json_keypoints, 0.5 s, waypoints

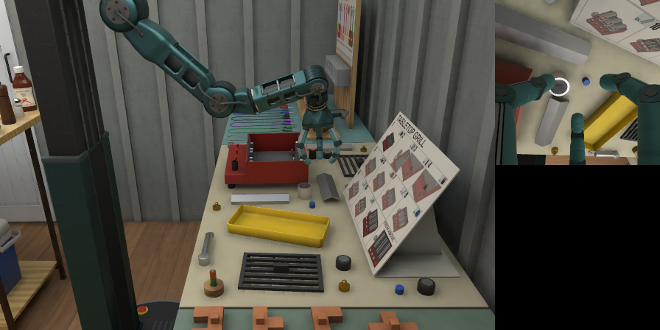R 606 20 134, 7 -18 -98, -12 -98 17, 63, tips 0 -40 153, 34 20 152, -34 20 153. Base. Camera 479 -1193 627, -7 92 -39, 100 6 -3
{"arm": {"points": [597.6, 41.6, 252.3, 610.7, 60.8, 127.6, 601.2, -20.0, 141.4], "thumb": [0.0, -39.9, 152.8], "index": [34.3, 19.8, 152.3], "middle": [-34.0, 19.6, 152.6]}, "base": [0.0, 0.0, 0.000]}

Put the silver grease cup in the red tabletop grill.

{"arm": {"points": [592.6, 45.1, 215.9, 600.0, 53.0, 89.4, 549.2, -9.0, 109.6], "index": [34.5, 19.4, 153.0], "middle": [-34.4, 19.4, 153.0]}}
